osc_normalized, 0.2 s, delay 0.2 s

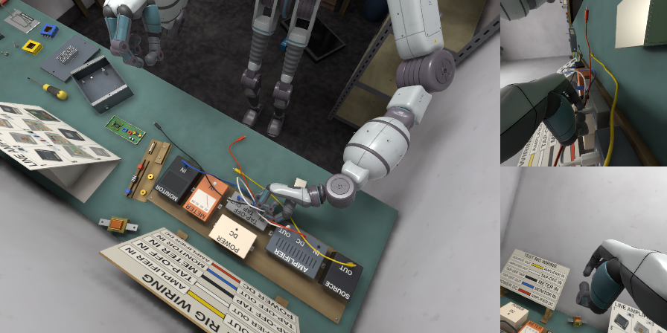R 682 -99 1233, 61 30 -73, 78 -5 63, 5, tips 24 40 133, 26 77 135, 9 54 93. L 816 251 869, 82 -30 -49, 30 95 -9, 0, tips 22 -47 131, 27 -69 135, 9 -56 79. Base. Camera 932 239 1650, -31 -11 -94, -40 92 3

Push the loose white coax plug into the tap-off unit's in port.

[0.000, 0.000, 0.000, 0.000, 0.000, 0.000, 0.91, 0.000, 0.000, 0.000, 0.000, 0.000, 0.000, 0.000, 0.000, 0.000, 0.001, -0.001, 0.003, 0.000, 0.000, 0.000, 1.00, -0.004, 0.026, 0.016, -0.004, -0.032, 0.014, 0.000, 0.007, 0.019, 0.000, 0.000, 0.000]
